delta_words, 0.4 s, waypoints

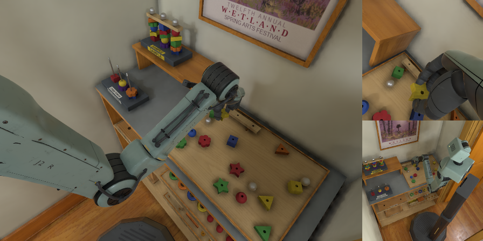R 144 522 477, 1 100 0, 55 0 83, 25, tips 19 34 148, 32 78 150, 7 79 149, -13 51 68. Base. Camera 678, 0 76 64, 100 0 0

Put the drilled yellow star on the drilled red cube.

R left 116 up 42 away 87 ccw 10 tipleft 1 close 15t502520494i497488496m501491496r500500500 B500500500
